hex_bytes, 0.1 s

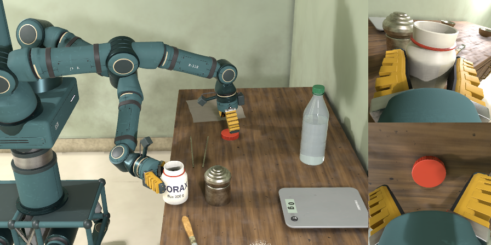R 126 776 1470, 9 100 1, -19 0 98, 87. L -65 766 1127, 76 0 -65, -65 0 -76, 62. Camera 824, -2 46 89, 100 4 0

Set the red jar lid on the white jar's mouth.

8037FC8428008008001E08007FF800800800800671
